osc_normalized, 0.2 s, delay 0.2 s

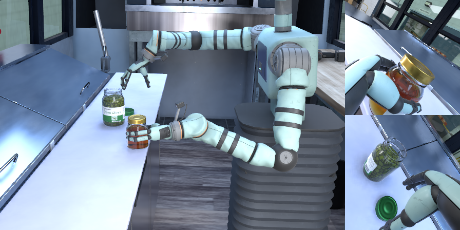R 583 10 1034, 0 0 -100, 93 36 0, 81, tips 13 -11 103, 18 90 104, 4 89 106. L 543 349 977, 92 -36 -14, -36 -93 0, 57, tips 12 -4 104, 17 -74 105, 3 -74 105. Camera 377 1508 1434, 4 -94 -33, -100 -5 2

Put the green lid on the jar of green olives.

[0.066, -0.040, -0.074, 0.009, -0.005, 0.099, -1.00, 0.000, 0.000, 0.000, 0.000, 0.000, 0.000, 0.000, 0.000, 0.000, 0.012, 0.302, -0.003, 0.004, 0.011, 0.092, -0.05, 0.000, 0.000, 0.000, 0.000, 0.000, 0.000, 0.000, 0.000, 0.000]
